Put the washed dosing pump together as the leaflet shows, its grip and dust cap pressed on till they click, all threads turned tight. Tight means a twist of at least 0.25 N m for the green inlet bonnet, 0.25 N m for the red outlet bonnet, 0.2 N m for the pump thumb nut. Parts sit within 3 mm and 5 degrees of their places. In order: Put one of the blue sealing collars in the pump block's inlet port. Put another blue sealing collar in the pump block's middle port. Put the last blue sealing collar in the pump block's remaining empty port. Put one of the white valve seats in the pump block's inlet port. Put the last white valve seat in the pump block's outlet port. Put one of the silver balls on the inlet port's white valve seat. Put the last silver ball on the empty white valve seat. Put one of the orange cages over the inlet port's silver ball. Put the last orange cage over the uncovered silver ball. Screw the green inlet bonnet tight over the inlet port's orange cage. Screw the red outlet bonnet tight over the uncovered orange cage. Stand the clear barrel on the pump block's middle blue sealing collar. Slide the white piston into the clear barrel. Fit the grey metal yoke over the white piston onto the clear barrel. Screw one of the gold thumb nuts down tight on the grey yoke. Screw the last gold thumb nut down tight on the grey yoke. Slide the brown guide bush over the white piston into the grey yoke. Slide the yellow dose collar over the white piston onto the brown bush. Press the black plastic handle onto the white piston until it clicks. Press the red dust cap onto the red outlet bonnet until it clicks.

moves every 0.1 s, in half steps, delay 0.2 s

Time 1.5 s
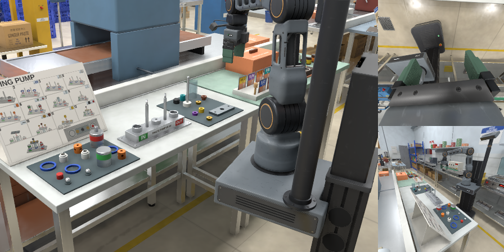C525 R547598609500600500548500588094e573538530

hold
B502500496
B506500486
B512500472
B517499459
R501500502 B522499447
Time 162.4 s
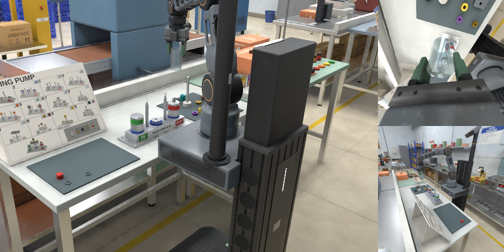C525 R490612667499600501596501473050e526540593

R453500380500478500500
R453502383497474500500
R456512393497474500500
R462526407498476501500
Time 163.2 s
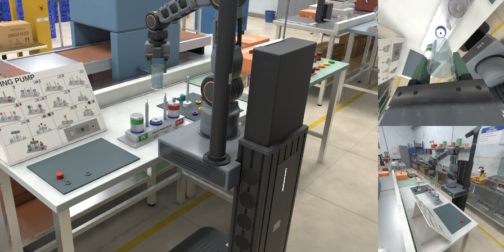C525 R474623626499600501600501503050e533537576

R500600500
R500590500
R502568499
R500540500
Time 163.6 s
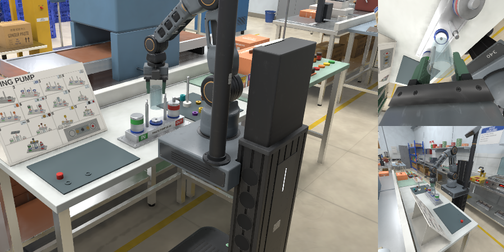C525 R473645625499600500600501504050e522539585

R500518500
hold
hold
hold
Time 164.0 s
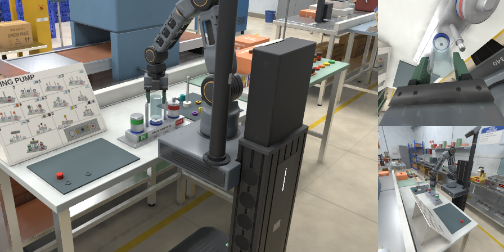C525 R473650625499600501600501504050e519540587

hold
R501504502
R501508502
R500510500
R500508500
R502510499
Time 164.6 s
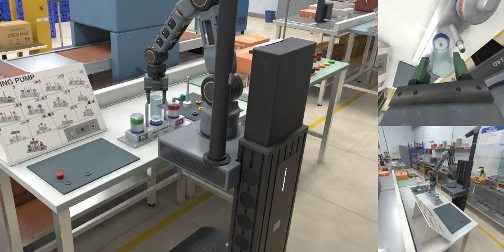C525 R473652625499600501600501504050e518540588

R502514499
R500514500
R500514500
R500508500
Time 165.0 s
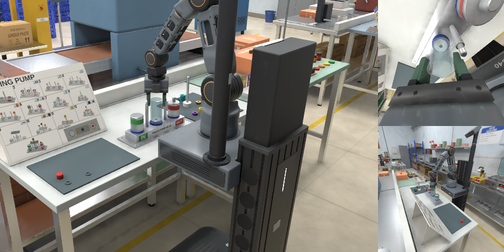C525 R474654625499600501600501504050e517541589

hold
hold
R500502500500500500510
R500502500500500500508
hold
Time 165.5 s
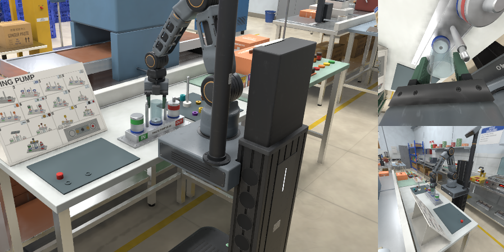C525 R474655625499600501600501504050e516541590

hold
hold
hold
hold
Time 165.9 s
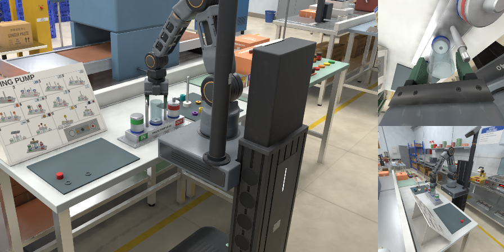C525 R474656625499600501600501504058e516541590

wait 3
R500480500
R500458500
R500428500
R500406503
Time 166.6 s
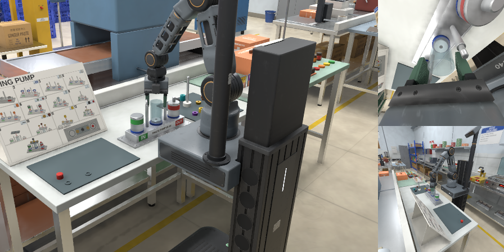C525 R474651625499600501600501504058e519540588

R506404513500502500500
R514420530500504500466
R527450558499506498500
R539478585499508498500
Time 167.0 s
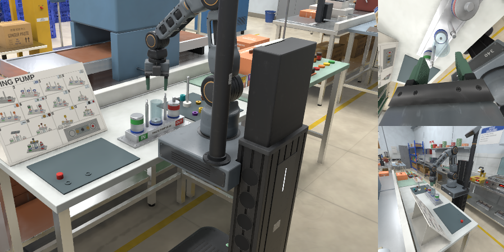C525 R476631630499600501600501502058e529538580

R546496602499508498500
R552500610500506500500
R554502613502504499500
R555502618502502499500
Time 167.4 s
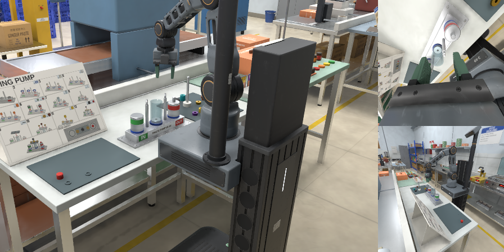C525 R484629649499600500600501497041e526539587

R553502617
R553504614502498499500
R556508615502494499500
R553518612502492499500
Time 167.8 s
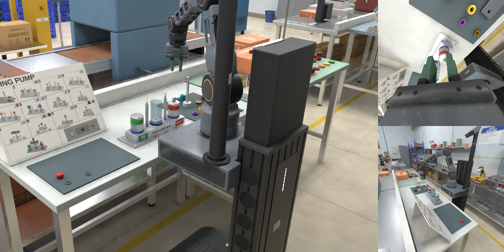C525 R496629674499600500600501497024e524543602

R545538595502492499500
R533558571502494499500
R521556545
R509542521500498500500
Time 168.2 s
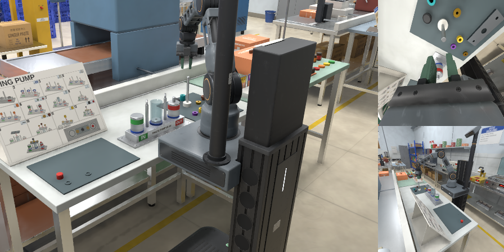C525 R506638695500600500600500502024e524552619

R502520506
hold
hold
R500502500
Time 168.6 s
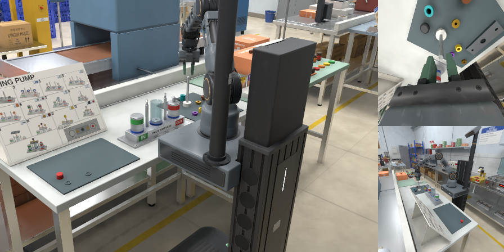C525 R506641696500600500600500503024e523555622

hold
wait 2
R499506498
R499512498
R500516500
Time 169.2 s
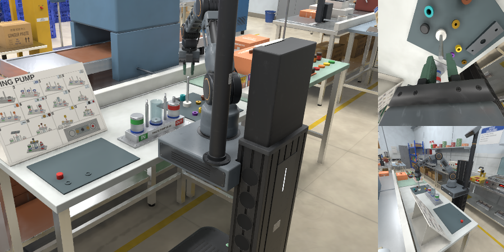C525 R506642696500600500600500503024e523555623

R500518500
R500534500
R500548500
R500546500
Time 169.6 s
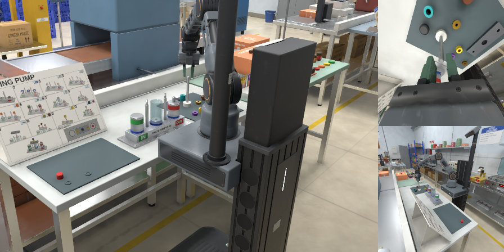C525 R506646696500600500600500503024e523556624

R502534499
R500518500
R500506500
hold
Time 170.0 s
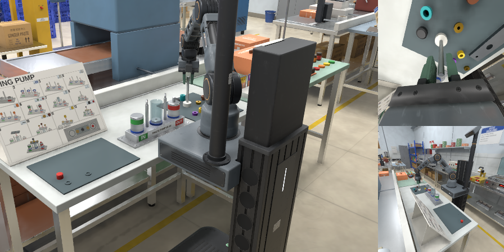C525 R506655696500600500600500503024e522559627

R500498500502500499483
hold
hold
hold
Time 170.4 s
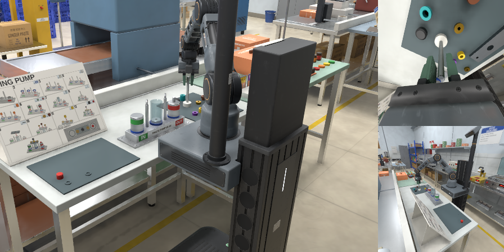C525 R506655696500600500600500503024e522559627

hold
hold
R500500500500500500495
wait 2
R500482500
R499460496
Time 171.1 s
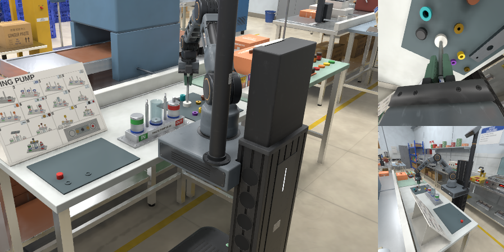C525 R506654696500600500600500503011e522559627

R491426479500502500500
R481402461500504500500
R469396437500504500500
R462402420500506500500
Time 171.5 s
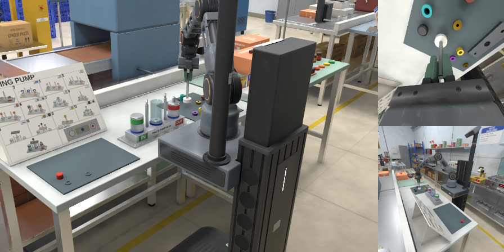C525 R505643693500600500600500502011e523552619

R457404411500506500500
R456404406498506501500
R456408406498504501500
R456410406
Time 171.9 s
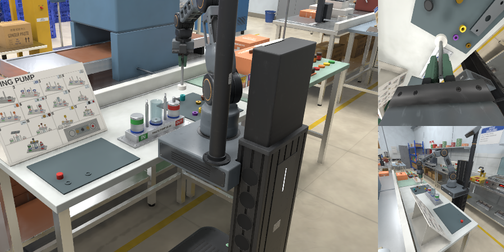C525 R497622676500600501600500498011e525542599

R451420400
R449436394
R448464390500496500500
R448488390500494500500
